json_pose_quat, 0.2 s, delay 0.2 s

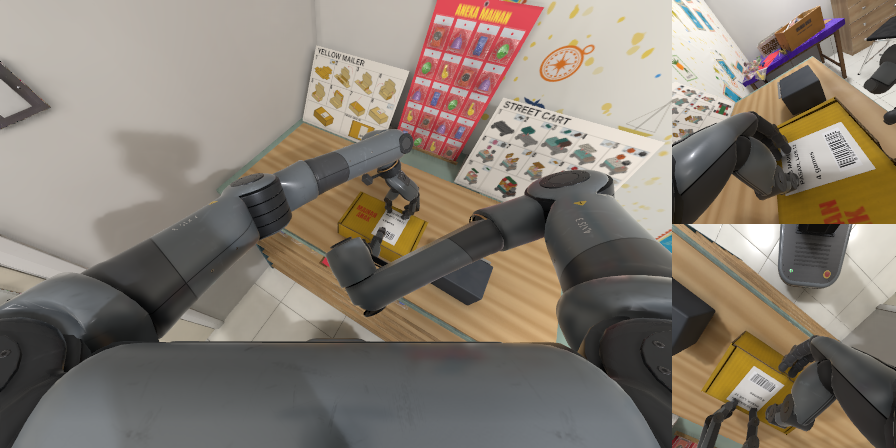R 399 -109 131, 81 -50 -31, -22 23 -95, 53, tips 17 13 123, 27 82 125, 6 83 125, -16 80 121. L 519 -190 96, -9 3 -100, 37 93 -1, 29, tips 17 -24 124, 26 -69 125, 6 -69 124, -15 -70 121. Base. Head 0 58. Camera 116 2 665, 53 0 -85, 0 -100 0
{"right": {"position": [0.399, -0.109, 0.131], "rotation": [0.307, -0.366, 0.723, -0.499], "gripper": 0.053, "thumb": [0.017, 0.013, 0.123], "index": [0.027, 0.082, 0.125], "middle": [0.006, 0.083, 0.125], "ring": [-0.016, 0.080, 0.121]}, "left": {"position": [0.519, -0.190, 0.096], "rotation": [0.048, -0.186, -0.981, -0.006], "gripper": 0.029, "thumb": [0.017, -0.024, 0.124], "index": [0.026, -0.069, 0.125], "middle": [0.006, -0.069, 0.124], "ring": [-0.015, -0.070, 0.121]}, "base": [0.000, 0.000, 0.000], "head": [0.001, 1.013]}

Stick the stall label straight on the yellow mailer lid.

{"right": {"position": [0.391, -0.101, 0.144], "rotation": [0.266, -0.173, 0.852, -0.416], "gripper": 0.083, "thumb": [0.017, -0.003, 0.123], "index": [0.028, 0.097, 0.125], "middle": [0.006, 0.097, 0.125], "ring": [-0.017, 0.096, 0.121]}, "left": {"position": [0.520, -0.189, 0.089], "rotation": [0.053, -0.184, -0.981, -0.013], "gripper": 0.034, "thumb": [0.016, -0.024, 0.123], "middle": [0.006, -0.078, 0.127]}}
